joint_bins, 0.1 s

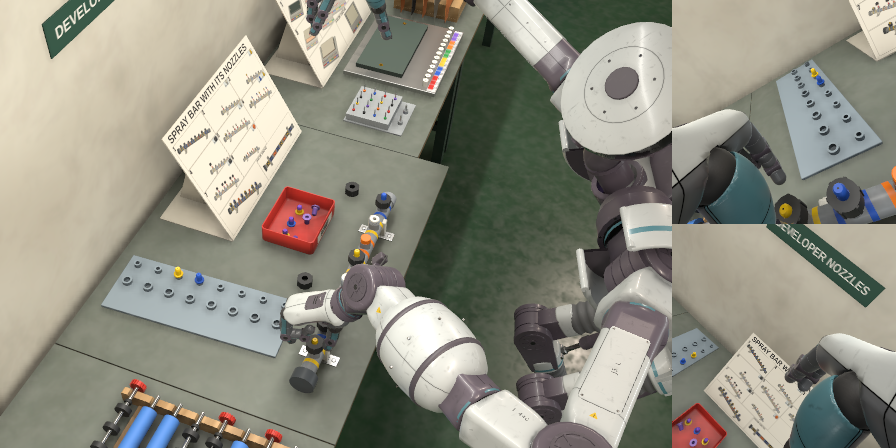R joints 147 47 -62 105 83 -108 54, 681 -195 501, 0 0 -100, 100 0 0, 119, tips 21 -14 152, 30 130 154, 6 130 155. L joints 147 68 -113 124 62 -60 60, 701 278 100, 1 0 -100, -100 8 -1, 32, tips 22 -20 154, 22 -91 155, 9 -55 93. Torso joints 269. Base. Camera 605 1161 1398, 4 -68 -73, -99 -10 4

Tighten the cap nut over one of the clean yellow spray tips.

128 128 128 128 128 128 128 255 128 128 128 128 128 128 128 128 128 127 127 129 124 130 129 125 58 128 127 128 128 128 128 128 128 128 128 128 128 128
